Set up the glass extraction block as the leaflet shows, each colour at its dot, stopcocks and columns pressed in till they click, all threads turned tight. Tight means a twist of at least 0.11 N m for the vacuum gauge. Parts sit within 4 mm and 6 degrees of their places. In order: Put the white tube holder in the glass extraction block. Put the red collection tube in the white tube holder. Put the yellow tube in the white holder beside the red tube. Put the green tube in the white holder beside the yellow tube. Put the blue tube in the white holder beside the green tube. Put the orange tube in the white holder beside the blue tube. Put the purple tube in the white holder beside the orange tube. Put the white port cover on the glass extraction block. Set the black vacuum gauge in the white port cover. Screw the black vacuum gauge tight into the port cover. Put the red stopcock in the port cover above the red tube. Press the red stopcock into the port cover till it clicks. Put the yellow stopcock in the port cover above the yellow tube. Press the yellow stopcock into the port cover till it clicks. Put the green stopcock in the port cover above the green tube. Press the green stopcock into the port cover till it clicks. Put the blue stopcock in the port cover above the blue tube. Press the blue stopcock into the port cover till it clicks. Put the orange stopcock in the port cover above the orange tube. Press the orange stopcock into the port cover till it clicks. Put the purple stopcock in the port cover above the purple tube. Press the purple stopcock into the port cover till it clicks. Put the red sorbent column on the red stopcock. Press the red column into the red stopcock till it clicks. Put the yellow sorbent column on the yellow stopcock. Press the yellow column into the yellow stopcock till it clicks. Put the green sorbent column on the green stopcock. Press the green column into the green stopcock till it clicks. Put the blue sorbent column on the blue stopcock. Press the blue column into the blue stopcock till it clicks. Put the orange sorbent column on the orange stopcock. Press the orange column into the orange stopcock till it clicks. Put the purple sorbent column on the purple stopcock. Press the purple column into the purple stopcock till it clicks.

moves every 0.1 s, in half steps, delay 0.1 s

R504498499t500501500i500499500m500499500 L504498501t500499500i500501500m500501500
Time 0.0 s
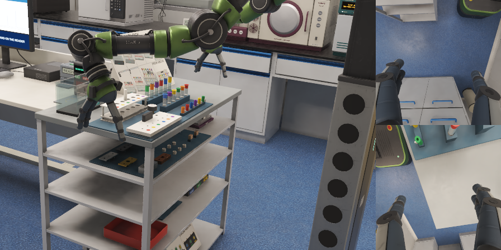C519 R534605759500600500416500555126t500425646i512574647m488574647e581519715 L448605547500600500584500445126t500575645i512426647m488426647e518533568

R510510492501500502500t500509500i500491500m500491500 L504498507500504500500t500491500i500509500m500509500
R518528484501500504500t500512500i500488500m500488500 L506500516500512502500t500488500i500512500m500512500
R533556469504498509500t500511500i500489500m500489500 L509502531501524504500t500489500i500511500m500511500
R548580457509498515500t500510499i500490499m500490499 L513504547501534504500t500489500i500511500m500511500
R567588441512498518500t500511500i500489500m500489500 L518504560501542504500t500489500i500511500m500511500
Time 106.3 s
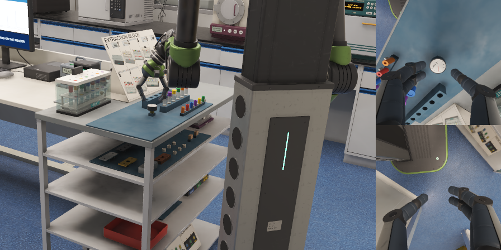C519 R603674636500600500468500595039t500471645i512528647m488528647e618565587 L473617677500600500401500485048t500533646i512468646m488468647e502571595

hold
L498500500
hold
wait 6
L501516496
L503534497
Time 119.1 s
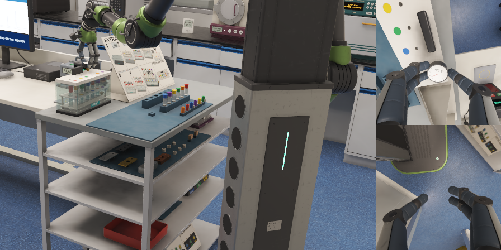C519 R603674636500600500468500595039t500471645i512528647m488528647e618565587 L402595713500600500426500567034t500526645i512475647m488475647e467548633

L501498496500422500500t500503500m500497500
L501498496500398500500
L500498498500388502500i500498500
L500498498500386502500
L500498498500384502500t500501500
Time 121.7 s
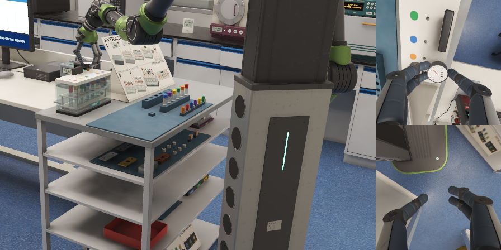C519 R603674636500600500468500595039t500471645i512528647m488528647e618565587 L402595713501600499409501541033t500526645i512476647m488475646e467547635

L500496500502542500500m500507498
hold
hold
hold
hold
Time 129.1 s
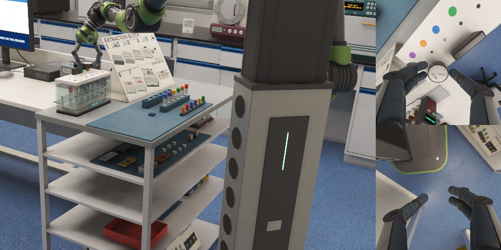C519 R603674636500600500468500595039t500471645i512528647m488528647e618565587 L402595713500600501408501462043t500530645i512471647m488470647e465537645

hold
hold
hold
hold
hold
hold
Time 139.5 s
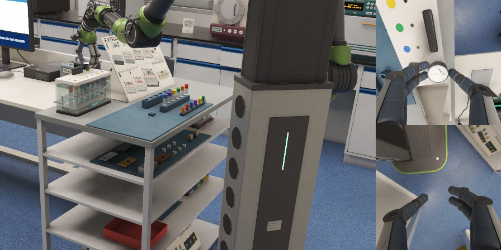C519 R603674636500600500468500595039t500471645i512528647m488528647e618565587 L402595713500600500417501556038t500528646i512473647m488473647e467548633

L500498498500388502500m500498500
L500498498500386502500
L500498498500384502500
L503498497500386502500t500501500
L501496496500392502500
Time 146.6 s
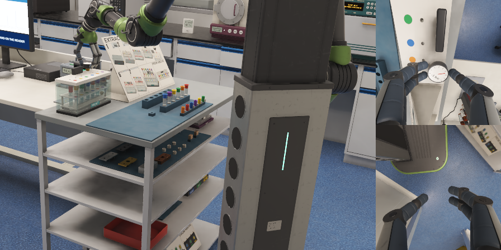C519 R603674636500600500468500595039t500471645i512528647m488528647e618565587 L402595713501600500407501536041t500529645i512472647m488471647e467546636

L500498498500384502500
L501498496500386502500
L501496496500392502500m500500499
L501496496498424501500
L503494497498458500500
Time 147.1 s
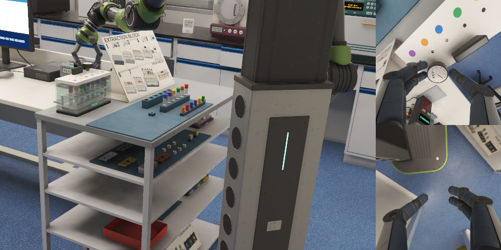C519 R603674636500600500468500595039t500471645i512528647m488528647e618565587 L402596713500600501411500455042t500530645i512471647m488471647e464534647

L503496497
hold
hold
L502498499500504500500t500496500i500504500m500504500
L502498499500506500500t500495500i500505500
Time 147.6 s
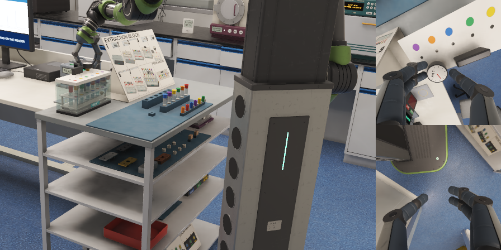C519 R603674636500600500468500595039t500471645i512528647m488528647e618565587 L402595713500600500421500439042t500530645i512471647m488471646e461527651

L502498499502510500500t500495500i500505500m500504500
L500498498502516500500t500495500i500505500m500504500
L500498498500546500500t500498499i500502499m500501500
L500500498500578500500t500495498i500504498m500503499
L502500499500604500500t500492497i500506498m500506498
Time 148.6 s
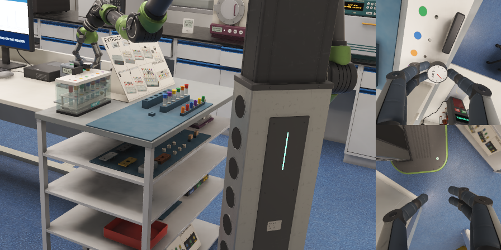C519 R603674636500600500468500595039t500471645i512528647m488528647e618565587 L402595713500600500401500517033t500525645i512475647m488475646e467545637

L500496500502578500500
hold
L500496498
hold
hold
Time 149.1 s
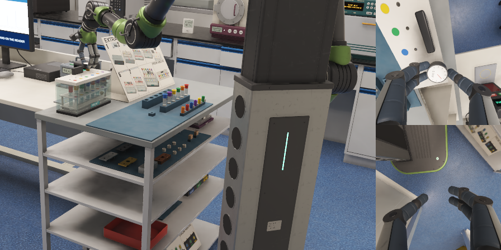C519 R603674636500600500468500595039t500471645i512528647m488528647e618565587 L402595713500600500428500569033t500525645i512475646m488475646e467548632

hold
hold
hold
L503496497
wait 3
L502496499500498500500t500494499i500505499m500504499
L502496499500496500500t500498500i500502500m500502500
L502496499500492500500t500501500i500499500m500499500
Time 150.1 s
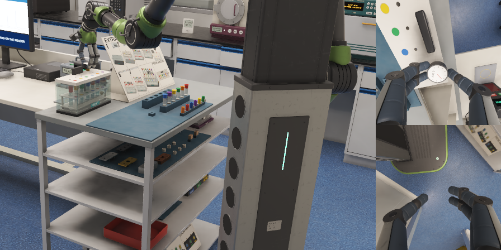C519 R603674636500600500468500595039t500471645i512528647m488528647e618565587 L402595713500600500427500568033t500525645i512475646m488475646e467549632

L502496499500484500500t500502500i500498500m500498500
L503496497500454500500t500503500i500497500m500497500
L501498496500422500500
L501498496500398500500m500499500
L500498498500388502500i500499500
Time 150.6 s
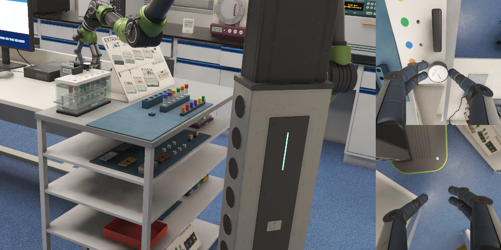C519 R603674636500600500468500595039t500471645i512528647m488528647e618565587 L402595713501600500410501543039t500528645i512472647m488472646e467548634

L500498498500386502500t500501500i500499500
L500496498500384502500t500502500i500499500m500499500
L500496498500384502500i500499500
L501496496500390502500
L501496496498422501500
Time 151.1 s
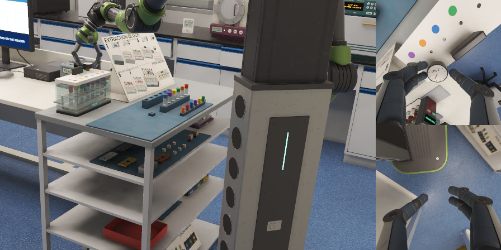C519 R603674636500600500468500595039t500471645i512528647m488528647e618565587 L402595713500600501408500462042t500530645i512471647m488471646e465537645

hold
L503496497
hold
hold
L502498499500504500500t500496500i500504500m500504500
L502498499502506500500t500495500i500505500
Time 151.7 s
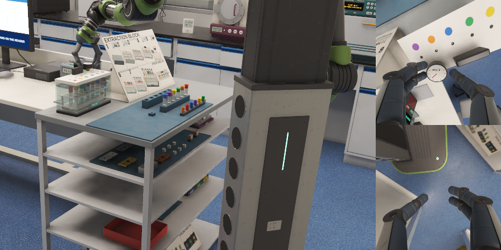C519 R603674636500600500468500595039t500471645i512528647m488528647e618565587 L402595712500600499420499439043t500530645i512471647m488471646e462528650

L502498499502510500500i500505500m500504500
L502498499500516500500t500495500i500501500m500501500
L500500498500544500500t500495500m500499500
L500498498500578498500t500498499i500503499m500502499
L502498499500602498500t500496498i500507498m500505499
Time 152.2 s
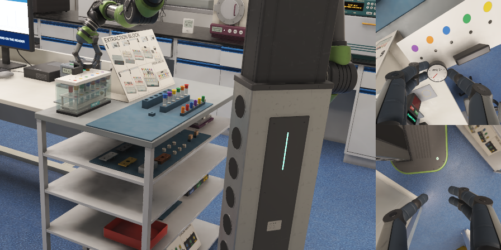C519 R603674636500600500468500595039t500471645i512528647m488528647e618565587 L402595713500600500416500445035t500525646i512474647m488474646e463531649

L502498499500612500500t500493498i500509498m500508499
L500498498501614502500m500507499
L500498498501616502500t500492498
L500498498502616500500
L502498500502610500500
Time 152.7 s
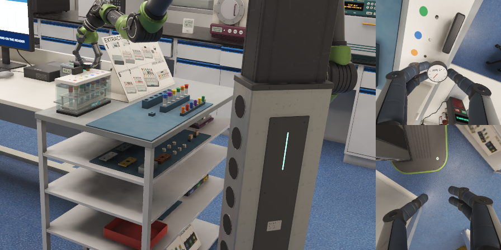C519 R603674636500600500468500595039t500471645i512528647m488528647e618565587 L402595713500600499403500525032t500525645i512476646m488475646e467545637

L500498500502578500500
hold
hold
hold
hold
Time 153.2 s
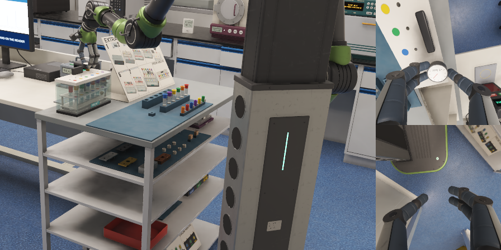C519 R603674636500600500468500595039t500471645i512528647m488528647e618565587 L402595713500600500428500569032t500525645i512476646m488475646e467548632

L502498499500498500500t500494498i500505499m500504499
L502498499500494500500t500498500i500502500m500501500
L502498499500490500500t500501500i500499500m500499500
L502498499500484500500t500502500i500498500m500498500
L503498497500454500500t500503500i500497500m500497500
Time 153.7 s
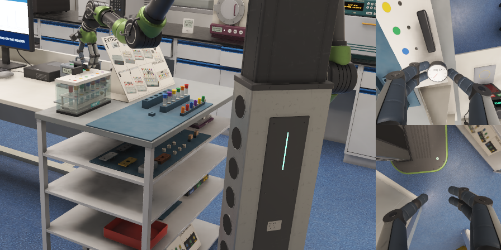C519 R603674636500600500468500595039t500471645i512528647m488528647e618565587 L402595713500600500425500566035t500526645i512475647m488474647e467548633

L501498496500422500500t500503500i500497500m500497500
L501498496500398500500m500498500
L500498498500388502500t500502500i500498500
L500496498500386502500
L500496498500384502500
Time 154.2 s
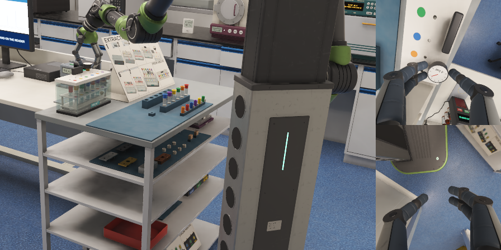C519 R603674636500600500468500595039t500471645i512528647m488528647e618565587 L402595713501600500401501512041t500530645i512471647m488471647e467545638

L501496496500384502500
L501496496500392502500
L501496496500424502500
L503496497500460502500m500499500
hold
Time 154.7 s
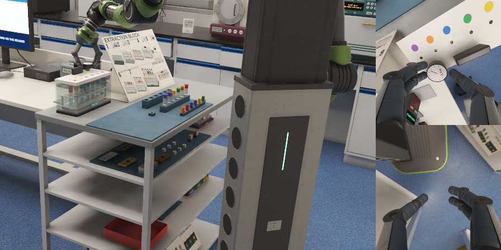C519 R603674636500600500468500595039t500471645i512528647m488528647e618565587 L402595713500600500419500442042t500530645i512471647m488471647e462530649

hold
hold
L502498499500502498500t500496500i500505500m500504500
L500498498500506498500t500495500m500505500
L500498498500510500500i500505500m500505500
L500498498500516500500t500495500i500506500m500501500
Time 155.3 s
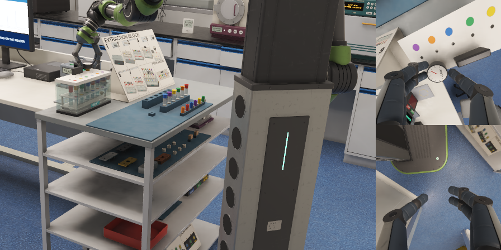C519 R603674636500600500468500595039t500471645i512528647m488528647e618565587 L402595713500600500420500440037t500527645i512474647m488473647e462529650

L502498499500546500500t500499500i500502500m500501500
L502498499500578500500t500496499i500504499m500504499
L502498499500604500500t500493498i500506498m500506499
L502498500502612500500i500505498m500505499
L500498500502614500500t500493498i500505498m500505499
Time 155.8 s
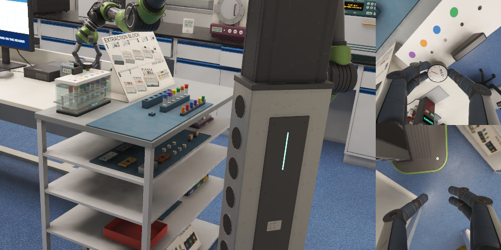C519 R603674636500600500468500595039t500471645i512528647m488528647e618565587 L402595713500600500406500467034t500526646i512475647m488474647e465538644

L500498500502614500500t500492497i500506498m500506498
L500498498501614502500
L502496499501608502500t500492498
L500496498501578502500
hold
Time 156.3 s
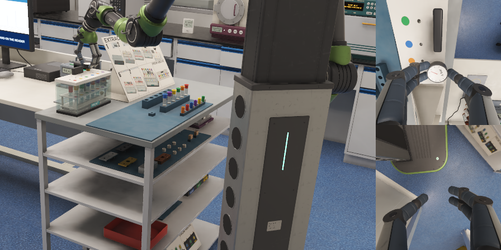C519 R603674636500600500468500595039t500471645i512528647m488528647e618565587 L402595713500600500417500555033t500525645i512476646m488475646e467548634

hold
hold
hold
L502496499500498500500t500494498i500505499m500505499
L502496499500494500500t500498500i500502500m500502500
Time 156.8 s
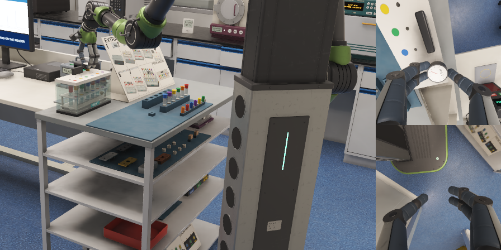C519 R603674636500600500468500595039t500471645i512528647m488528647e618565587 L402595713500600500428500569033t500525645i512476646m488475646e467549632

L502496499500490500500t500501500i500499500m500499500
L502496499500484500500t500502500i500498500m500498500
L502498499500454500500t500503500i500497500m500497500
L503498497500422500500i500497500
L501498496500398500500t500502500i500497500m500499500
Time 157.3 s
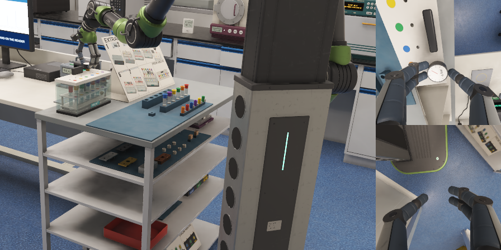C519 R603674636500600500468500595039t500471645i512528647m488528647e618565587 L402595713500600500417500556038t500528645i512473647m488472647e467548633

L500498498500388500500t500502500m500499500
L500498498500386502500
L500498498500384502500
L501496496500386502500
L501496496500392502500
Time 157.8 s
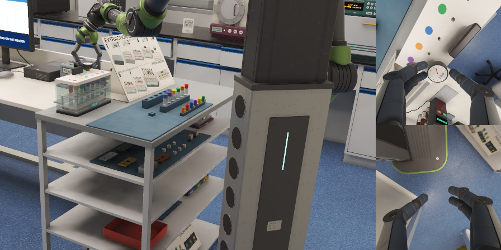C519 R603674636500600500468500595039t500471645i512528647m488528647e618565587 L402595713500600500402500478042t500530645i512471647m488471647e466540642

L501496496500422502500
L503496497
hold
hold
hold
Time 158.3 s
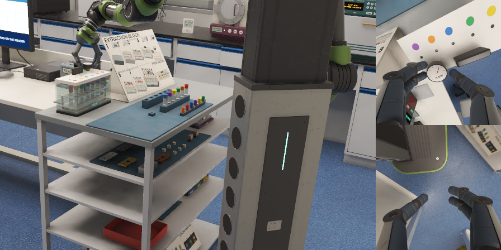C519 R603674636500600500468500595039t500471645i512528647m488528647e618565587 L402595712499600500420500439042t500530645i512471647m488471647e462529650

L502498499500504500500t500496500i500505500m500504500
L502498499500506500500m500505500
L502498499500508500500t500495500i500506500m500505500
L500498498500516500500t500496500i500502500m500501500
L500498498500546500500t500499500i500500499m500499500
L500498498500578498500t500498499i500504499m500503499
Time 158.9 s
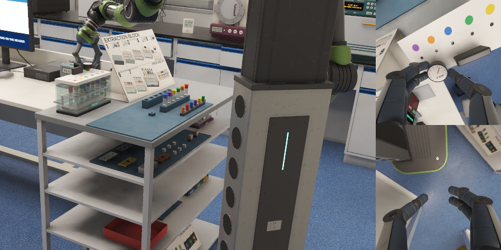C519 R603674636500600500468500595039t500471645i512528647m488528647e618565587 L402595713500600500418500443035t500526645i512475647m488474647e462530649

L502498499500602500500t500495498i500507498m500506498
L502498499500612500500t500492497i500509498m500508498
L500498498501614502500t500492498m500506499
L500498500502616500500i500507498
L500498500502616500500
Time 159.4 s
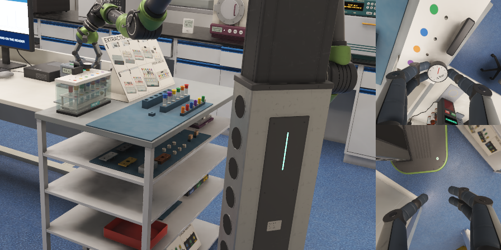C519 R603674636500600500468500595039t500471645i512528647m488528647e618565587 L402595713501600499400501508033t500525645i512476646m488475646e467543639

L502498500502608500500
L500496500502576500500
L500496498502540500500
L500496498
hold
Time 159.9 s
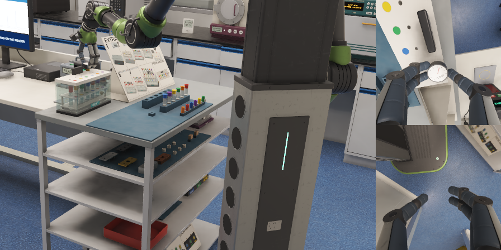C519 R603674636500600500468500595039t500471645i512528647m488528647e618565587 L402595713500600500427500568033t500525645i512476646m488475646e467548632

hold
L502498499500498500500t500494499i500505499m500504499
L502498499500494500500t500498500i500502500m500501500
L502498499500492500500t500501500i500499500m500499500
L502498499500484500500t500502500i500498500m500498500
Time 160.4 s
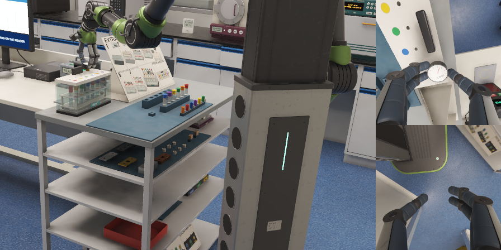C519 R603674636500600500468500595039t500471645i512528647m488528647e618565587 L402595713500600500426500568034t500526645i512475647m488475647e467548632

L502498499500454500500t500503500i500497500m500497500
L501498496500422500500i500497500m500497500
L501498496500398502500
L501498496500388502500i500498500
L502498499500386502500t500501500m500499500
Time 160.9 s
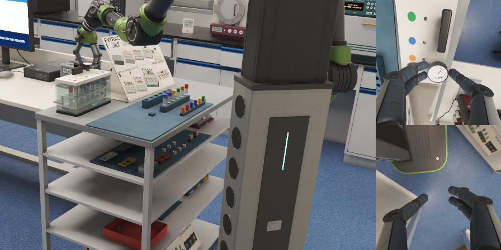C519 R603674636500600500468500595039t500471645i512528647m488528647e618565587 L402595713501600500404501528040t500529645i512472647m488471647e467547635

L500496498500384502500
L500496498500384502500t500501500
L501496496500390502500t500501500
L501496496498422501500
hold
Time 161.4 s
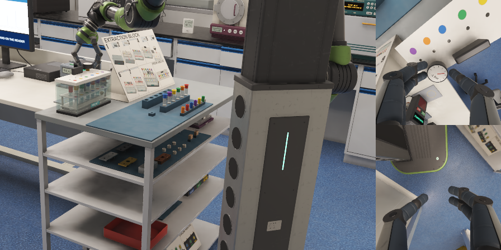C519 R603674636500600500468500595039t500471645i512528647m488528647e618565587 L402596713500600501411500454042t500530645i512471647m488471647e464534647

hold
hold
L503496497
hold
hold
L502498499502502500500t500496500i500504500m500504500
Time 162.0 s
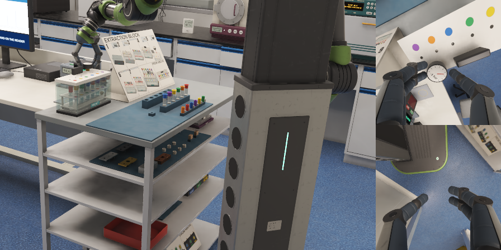C519 R603674636500600500468500595039t500471645i512528647m488528647e618565587 L402595712500600499420499440042t500530645i512471647m488471647e462528651

L502498499502506500500i500505500m500505500
L502498499500510500500t500495500i500505500m500505500
L500498498500516500500t500496500i500505500m500501500
L500498498500546500500t500499500i500501500m500501500
L500500498500578498500t500497499i500503499m500504499
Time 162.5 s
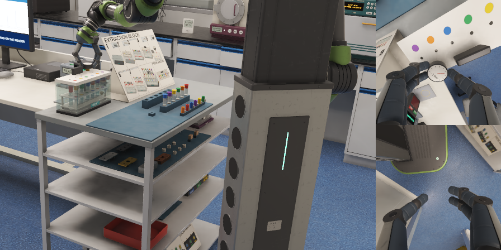C519 R603674636500600500468500595039t500471645i512528647m488528647e618565587 L402595713500600500416500445035t500526646i512475647m488474647e462530650

L502498499500602500500t500494498i500506498m500507498
L502498499500612500500t500492498i500507498m500507498
L502498499502614500500t500492498
L500498498502616500500t500492498i500507498
L500498498502614500500
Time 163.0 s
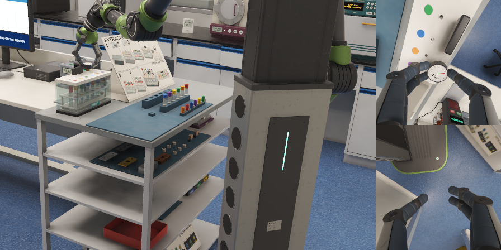C519 R603674636500600500468500595039t500471645i512528647m488528647e618565587 L402595713501600499401501517032t500525645i512476647m488475646e467543639

L500496500502608500500
L500496500502576500500
L500496500502542500500
hold
hold
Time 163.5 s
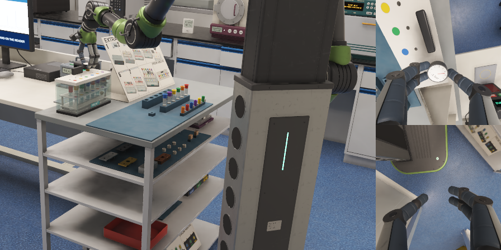C519 R603674636500600500468500595039t500471645i512528647m488528647e618565587 L402595713500600500428500569032t500525645i512476646m488475646e467548632

hold
L502496499500496500500t500494498i500505499m500505499
L503496497500494500500t500498500i500502500m500502500
L503496497500490500500t500501500i500499500m500499500
L503498497500482500500t500502500i500498500m500498500
L503498497500448500500t500503500i500496500m500496500
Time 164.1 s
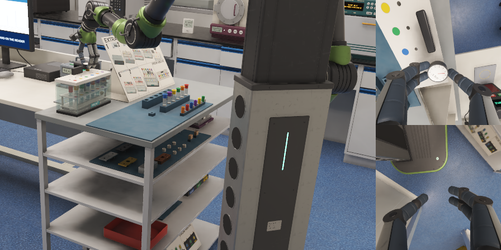C519 R603674636500600500468500595039t500471645i512528647m488528647e618565587 L402595713500600500426500567034t500526645i512475647m488475647e467548632

L503498497500410500500
L503498497500380500500t500502500
L500498498500368502500
L500498498500364502500i500499500
L500498498500372502500
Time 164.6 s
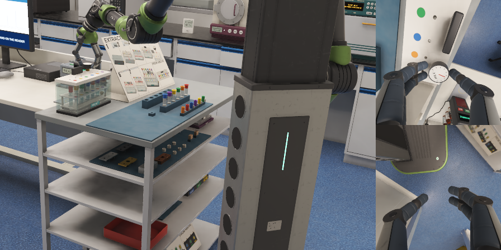C519 R603674636500600500468500595039t500471645i512528647m488528647e618565587 L402595713501600500401501512041t500530645i512472647m488471647e467544638

L501496496498408501500
L501496496498452501500
L501496496
Lt500501500
hold
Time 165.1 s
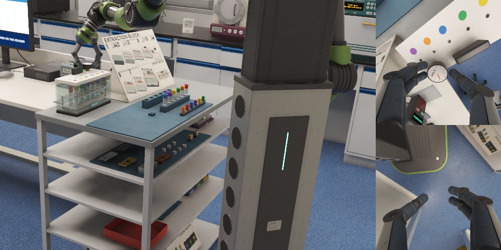C519 R603674636500600500468500595039t500471645i512528647m488528647e618565587 L402596713500600500412500453042t500530645i512471647m488471647e463533648

L502498499500500500500t500496500i500505500m500504500
L502498499m500505500
Lt500495500i500505500m500505500
Lt500495500i500505500m500501500
Lt500499500i500501500m500501500
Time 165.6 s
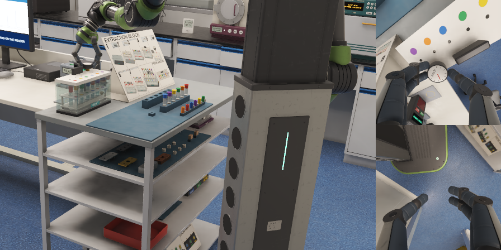C519 R603674636500600500468500595039t500471645i512528647m488528647e618565587 L402595713500600500412500453036t500527645i512475647m488474647e463533648

Lt500495499i500504499m500505499
Lt500491497i500507498m500509498
Lt500488496i500510497m500511497
L500498498500502500500m500510497
L502496499500512500500t500488496i500510497m500511497
L502496499500526500500
L502498499500554500500t500489497
L502498499502580500500
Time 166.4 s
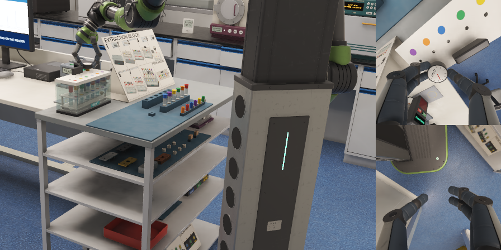C519 R603674636500600500468500595039t500471645i512528647m488528647e618565587 L402595713500600500409500458032t500525645i512476647m488475647e464534647

L502496499502598500500
L502496499502604500500
L500496500500606502500
L500498500501602502500
L500496500501574502500
